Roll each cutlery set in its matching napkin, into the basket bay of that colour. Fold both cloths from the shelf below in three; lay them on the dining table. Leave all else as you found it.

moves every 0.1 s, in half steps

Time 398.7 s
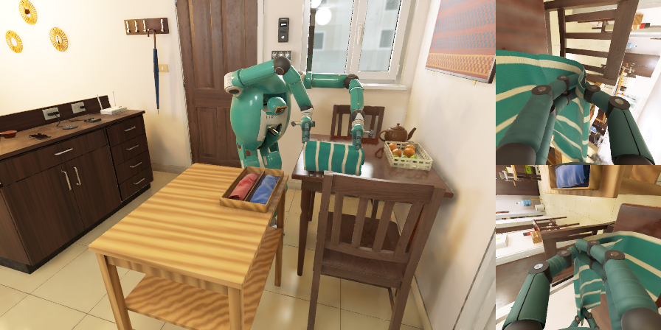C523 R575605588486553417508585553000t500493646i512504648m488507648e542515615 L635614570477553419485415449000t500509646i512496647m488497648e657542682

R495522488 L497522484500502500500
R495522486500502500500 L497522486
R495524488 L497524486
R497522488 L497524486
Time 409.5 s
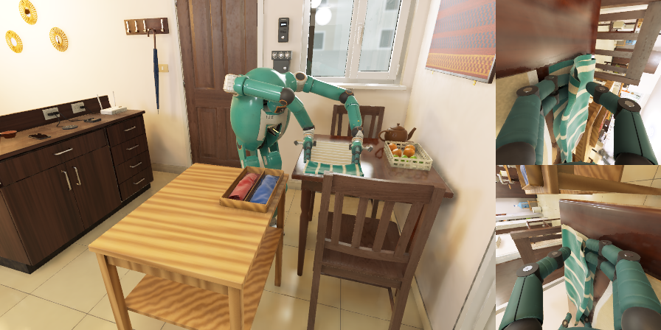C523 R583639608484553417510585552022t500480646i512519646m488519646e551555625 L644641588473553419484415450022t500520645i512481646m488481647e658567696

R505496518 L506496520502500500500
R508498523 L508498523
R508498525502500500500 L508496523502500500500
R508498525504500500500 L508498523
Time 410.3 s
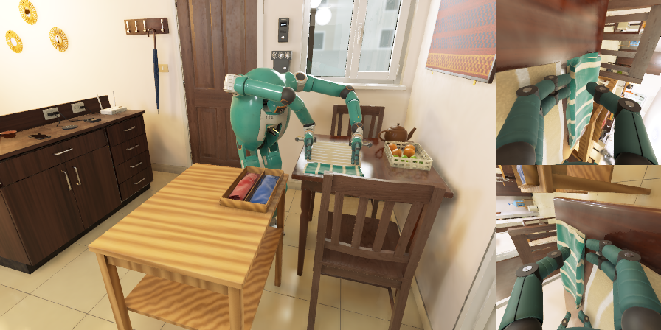C523 R587637618486557419509582556022t500480645i512519646m488519646e553554629 L647639598474557422483418446023t500521645i512481646m488481646e661562703

R508488521502494500500 L508488519502500500500
R506486520502494500500 L508486519
R505482514500492500500 L505482516500498500500
R503478510500492500500 L503480514
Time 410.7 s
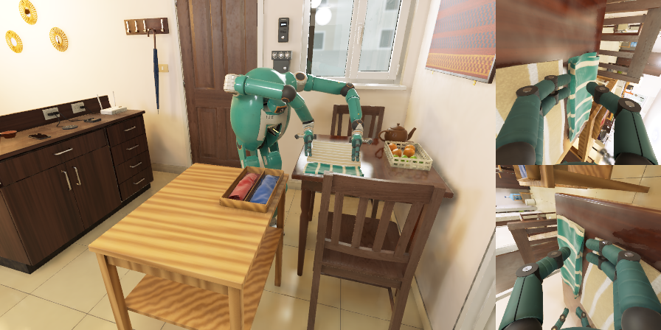C523 R588634622491557418506582557022t500480645i512519646m488519646e553552630 L648636602475557422484418445023t500521645i512481646m488481646e662558707

R503478510500492500500 L501478510500496500500
R503478508500492500500 L503476508500494500500
R502476504500492500500e502472498 L502476506500494500500
R500474502500492500500 L502476504500494500500
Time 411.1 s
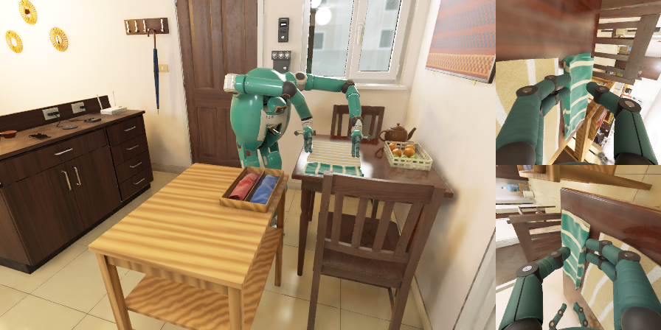C523 R589628624496557418503582557022t500480645i512519646m488519646e554546630 L649630603479557421486418445023t500521645i512481646m488481646e663553710

R500478502500494500500 L500478504500494500500
R500482502500496500500 L500482502
R500486500500496500500 L500486500500498500500
R500492500 L500492500
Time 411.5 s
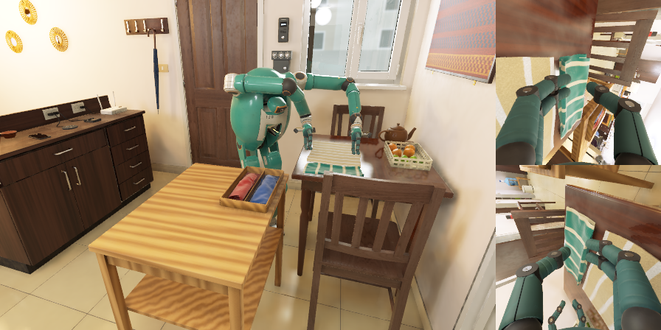C523 R588625624499557418501582557022t500480645i512519646m488519646e553542628 L649627604481557420487418444023t500521645i512481646m488481646e663550711

L500496500
hold
hold
hold
R496498494500498500500t500491500i500509500m500509500 L496498500500496500500t500509500i500491500m500491500
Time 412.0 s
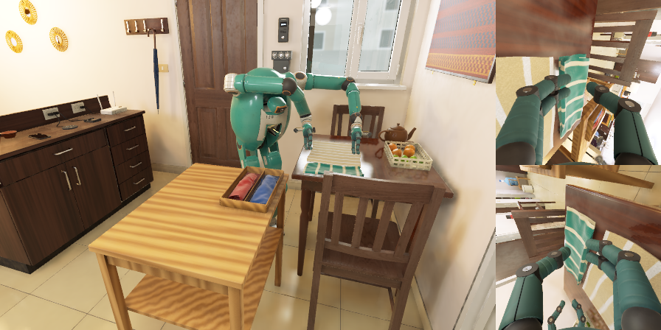C523 R588625624499557418501582557023t500479645i512519646m488519646e553542628 L649626604481557420487418444023t500521645i512481646m488481646e663549711

R489496487498496500500t500490500i500510500m500510500 L488496501498494500500i500490500m500490500
R480492477496492500500 L478492504496490500500t500508500
R473488468494490500500 L470490504496486500500
R467484458494488498500t500499500 L462486503494482500500e498526522
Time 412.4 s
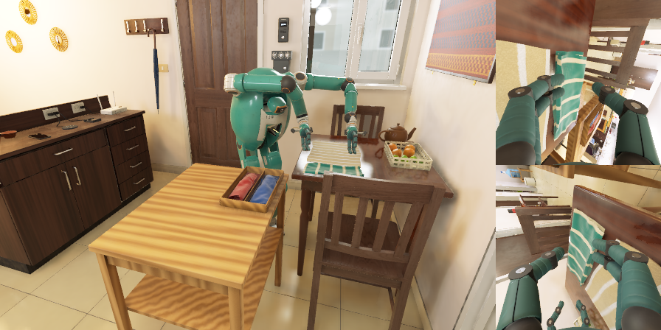C523 R584622618505554416497584554041t500470645i512529646m488529646e552539624 L644624604488555417492416446041t500530645i512472646m488471647e663550713

R464484455494488498500 L456486503492482501500
R464482455492486501500 L452486506492480501500
R464482455492486501500 L452484504492478501500
R464482455492486499500 L450484502492480501500
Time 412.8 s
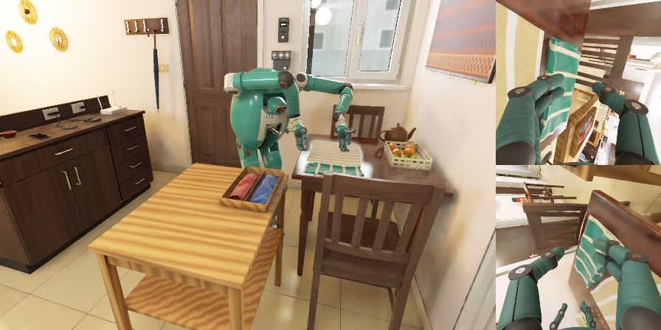C523 R576618608514550414492587549042t500470645i512529646m488529646e547532617 L634621605502550413501413450042t500530645i512471646m488471647e662558717

R466484454492486499500 L450484502492480501500
R468484454494486498500e482470481 L448484502492480499500
R468482456494486498500 L448484500492480499500
R469482458492486499500 L448484498492478499500
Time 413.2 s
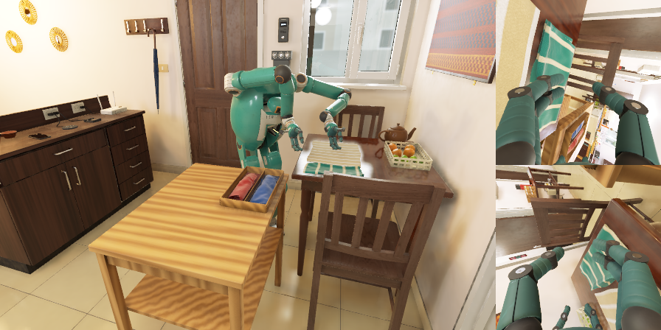C523 R569615598525545414488589543042t500470645i512529646m488529646e543525612 L623617605515545412508411456042t500530645i512471646m488471647e660568713

R471482458492488499500 L446484496492478499500
R471484460492488499500 L446484496494480498500
R473484460494486496500 L446484496494480498500
R473482460494486496500 L444484496492478497500
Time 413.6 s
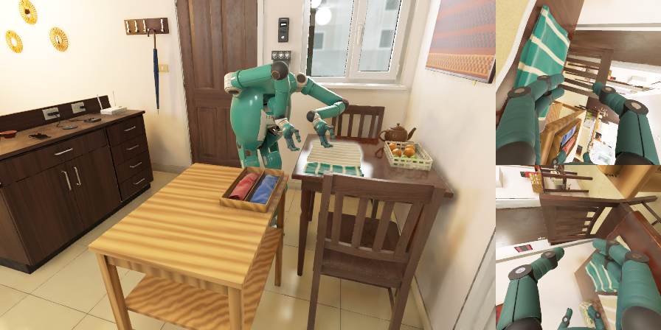C523 R563611589535539415486592537042t500470645i512529646m488529646e539520608 L611613604530540413513408463042t500530645i512471646m488471647e654582702

R473482464494486496500 L443484494494478496500
R475486468494488498500 L449486492494482496500
R480488473494490498500 L457490493494484498500
R487490483496492498500 L470494496496488498500
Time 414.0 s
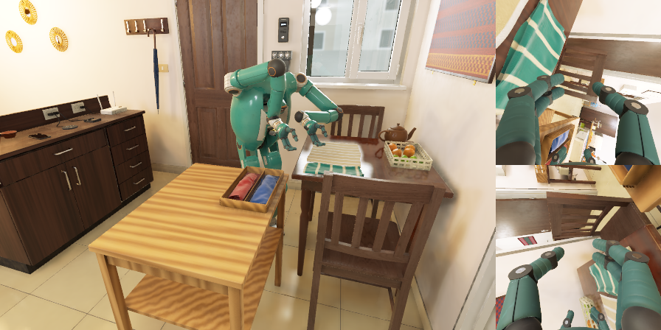C523 R559607582543535417484594531042t500470645i512529646m488529646e535517605 L600610603542535416516406469042t500530645i512471646m488471647e642594689

R493494489498496498500e487498487 L482494497498492498500
R498498494e489502489
hold
hold
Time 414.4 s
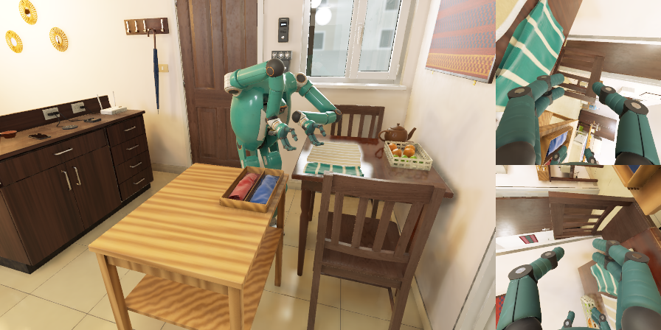C523 R558607581544534417484594530042t500470645i512529646m488529646e533517603 L599609603544534417516406470042t500530645i512471646m488471647e639596686

hold
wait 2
B499499501
B496497503
L498500500 B492494505
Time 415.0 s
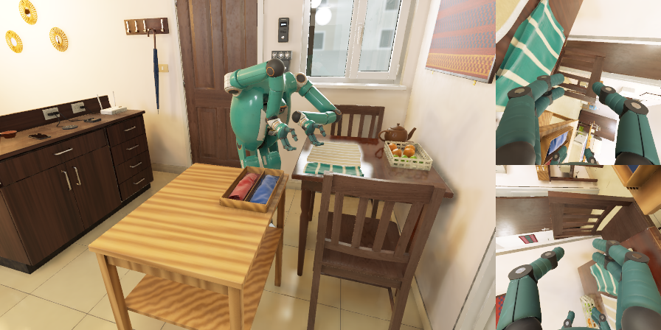C523 R558607581544534417484594530042t500470645i512529646m488529646e532517603 L599610603544534417517406470042t500530645i512471646m488471647e638596687

B489492508
B485489511
B481485513
B477482516
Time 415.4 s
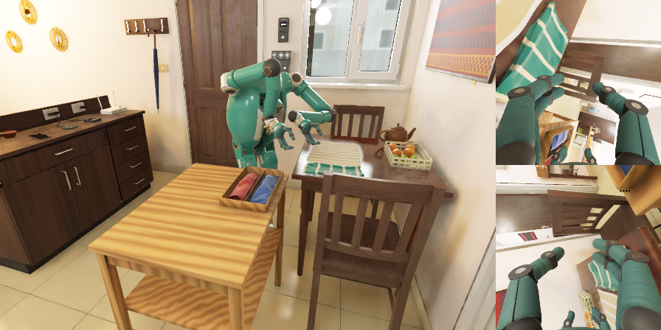C523 R554607586547534418483594530042t500470645i512529646m488529646e528517607 L594610609547534419517406470042t500530645i512471646m488471647e631596694

B474480519
B471478521
B468475523
B465473525
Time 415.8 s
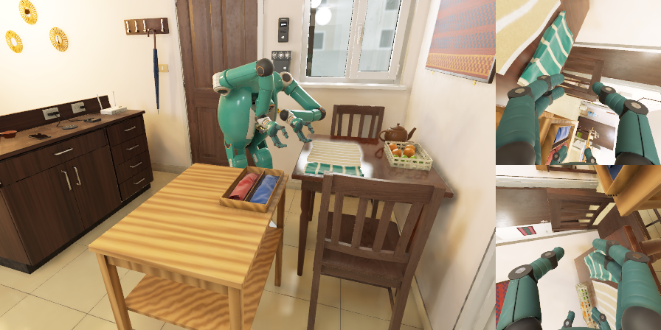C523 R547607595552534422481594529042t500470645i512529646m488529646e519517614 L585610620552534422519406472042t500530645i512471646m488471647e616596707

B462471527
B460468529
B458466531
R498500498500498500500 B455465533
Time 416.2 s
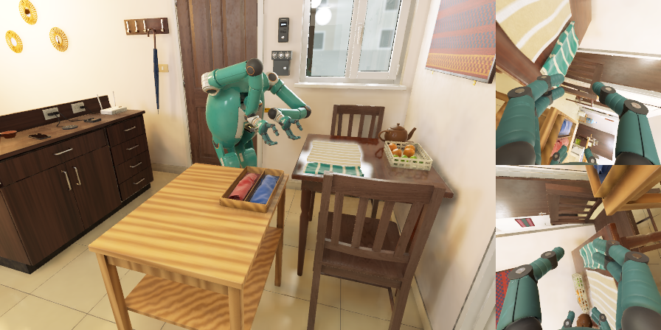C523 R536607604558534426479594527042t500470645i512529646m488529646e505517623 L573610633558534426521406473042t500530645i512471646m488471647e594596724

B453464534
B453462534
B452461535
B450461536
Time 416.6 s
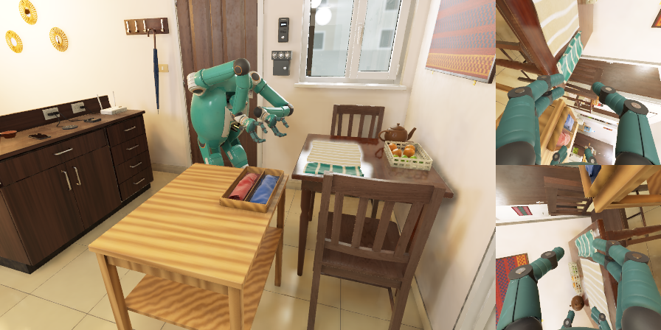C523 R519607618567534434476594524042t500470645i512529646m488529646e488517631 L552609650566534433524406476042t500530645i512471646m488471647e566596742

B449460537
B449459537
B449459537
B449460537
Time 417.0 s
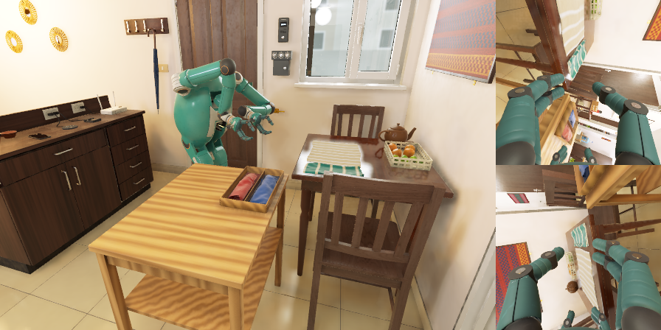C523 R503607628573534441473594521042t500470645i512529646m488529646e469517639 L533609663573534440527406478042t500530645i512471646m488471647e533596757

B450460537
B451460536
R500500500 B451461535
B452462535
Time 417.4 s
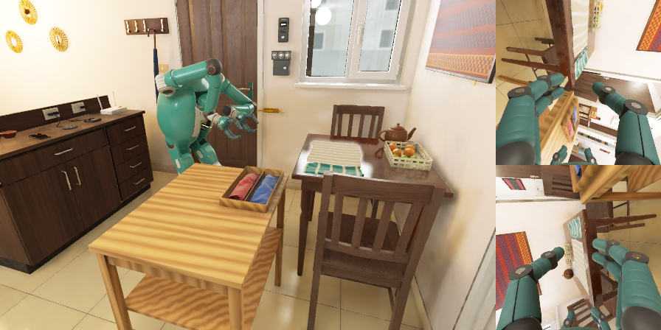C523 R483607637580534450471594518042t500470645i512529646m488529646e450517644 L507610676580534450529406482042t500530645i512471646m488471647e500596769

B454464534
B456466532
B458467530
B461469529
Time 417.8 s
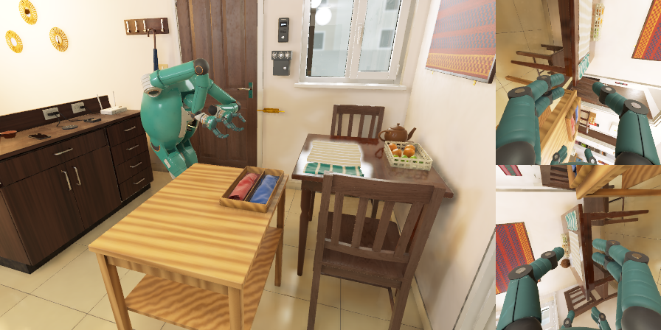C523 R465607643584534459469594515042t500470645i512529646m488529646e432517646 L486609685584534458531406485042t500530645i512471646m488471647e470596776

B463471527
B466473524
B469476522
B472479521
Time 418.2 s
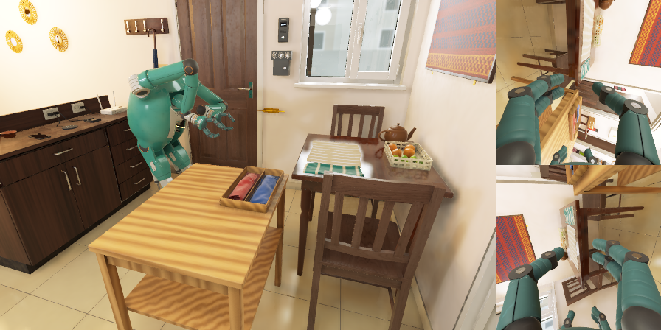C523 R453607646587534465468594513042t500470645i512529646m488529646e418517647 L471609689587534464532406487042t500530645i512471646m488471647e446596779

B475481518
B478483515
B482486513
B486489511
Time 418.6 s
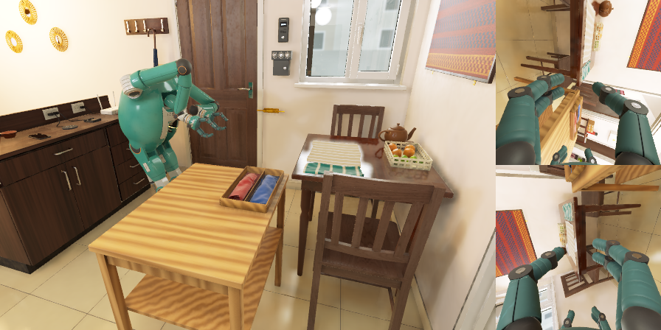C523 R443607648589534470468594511042t500470645i512529646m488529646e409517647 L458609692589534469532406489042t500530645i512471646m488471647e430596780

B490492507
B493496504
B497498502
B499498501
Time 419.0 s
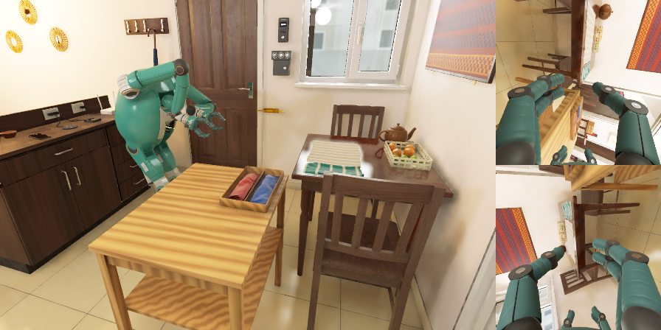C523 R440607649589534471467594510042t500470645i512529646m488529646e407517647 L454609692589534471533406490042t500530645i512471646m488471647e425596780

B500496500
B499494500
B498490500
B497487500
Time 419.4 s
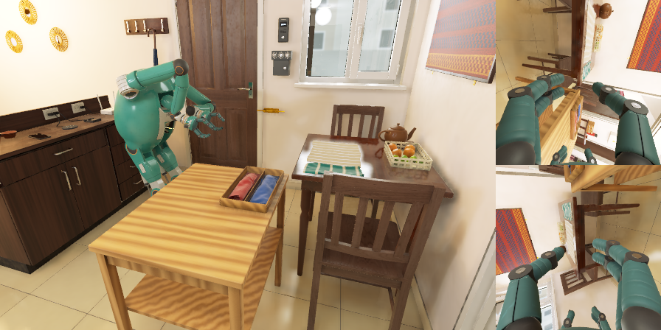C523 R439607646589534471467594510042t500470645i512529646m488529646e405517644 L453610690589534471533406490042t500530645i512471646m488471647e424596778

B496484500
B496482500
B496479500
B496477500
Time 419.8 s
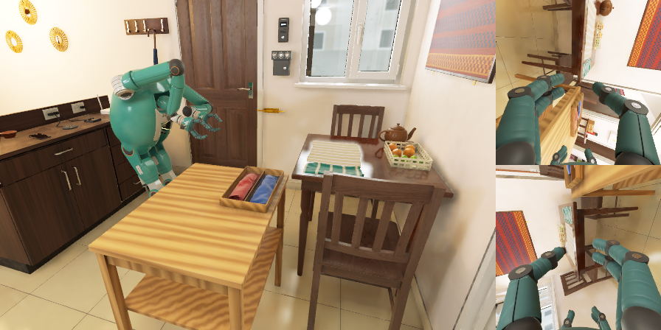C523 R435607639589534471467594510042t500470645i512529646m488529646e401517637 L449609683589534471533406490042t500530645i512471646m488471647e420596771

B495474500
B494472500
B494470500
B494469500
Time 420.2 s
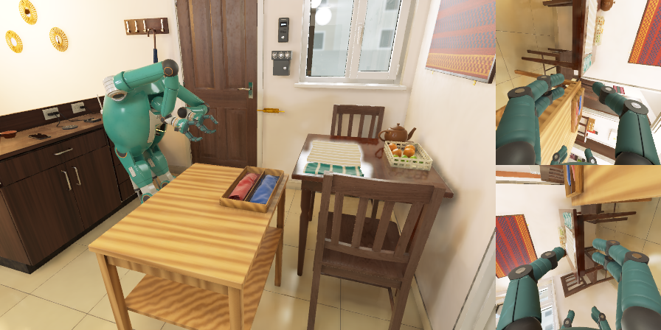C523 R429607628589534471467594510042t500470645i512529646m488529646e395517627 L443609672589534471533406490042t500530645i512471646m488471647e414596760

B493467500
B493465500
B493464500
B493463500
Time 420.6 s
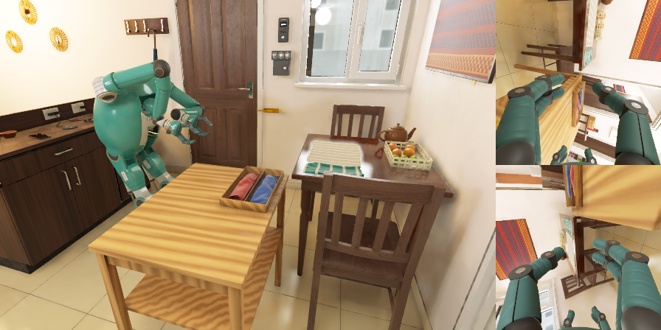C523 R421607615589534471467594510042t500470645i512529646m488529646e387517613 L435609659589534471533406490042t500530645i512471646m488471647e406596746

B492462500
B492462500
B492462500
B492461500
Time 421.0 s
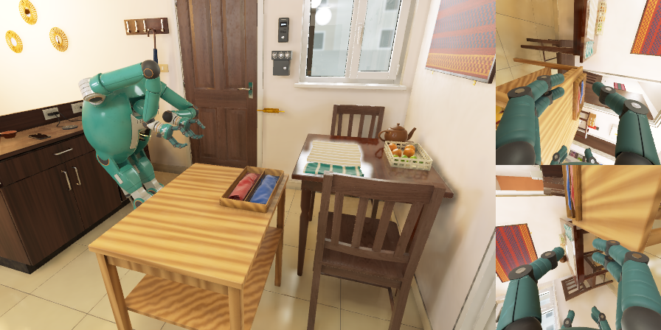C523 R412607600589534471467594510042t500470645i512529646m488529646e379517598 L427609644589534471533406490042t500530645i512471646m488471647e397596731

B493461500
B493461500
B492462500
B492463500
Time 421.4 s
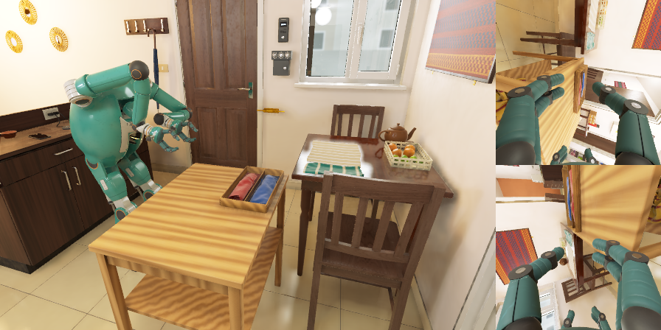C523 R404607584589534471467594510042t500470645i512529646m488529646e370517583 L418610628589534471533406489042t500530645i512471646m488471647e389596716

B493464500
B493465500
B493467500
B494468500
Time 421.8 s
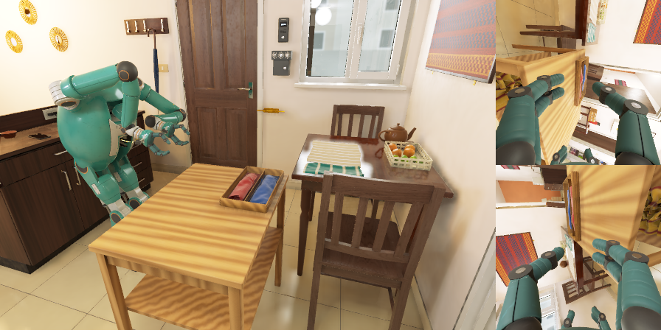C523 R397607572589534471467594511042t500470645i512529646m488529646e362517569 L411610616589534471533406489042t500530645i512471646m488471647e381596702

B494470500
B495472500
B495474500
B495477500
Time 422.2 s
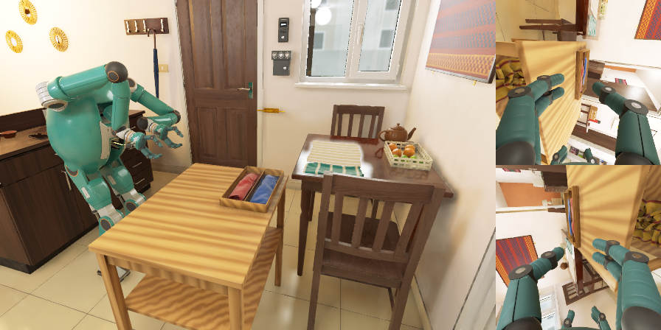C523 R390607559589534471467594510042t500470645i512529646m488529646e356517557 L404609603589534471533406490042t500530645i512471646m488471647e375596691

B496479500
B496481500
B497484500
B497487500
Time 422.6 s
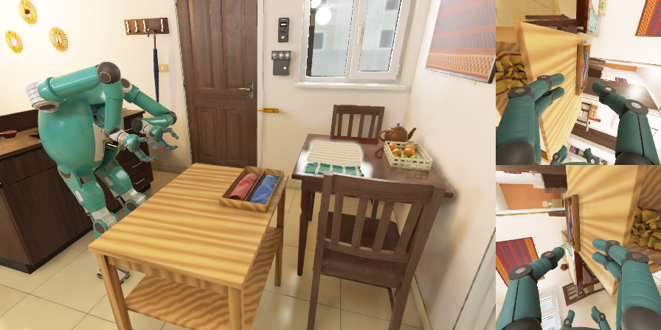C523 R385607551589534471467594511042t500470645i512529646m488529646e352517550 L400609595589534471533406489042t500530645i512471646m488471647e370596683

B498490500
B499493500
B499496500
hold
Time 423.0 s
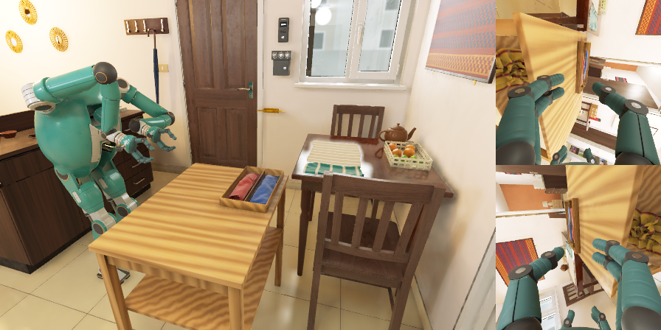C523 R384607548589534471467594511042t500470645i512529646m488529646e350517547 L398610592589534471533406489042t500530645i512471646m488471647e369596680

hold
hold
hold
hold
hold
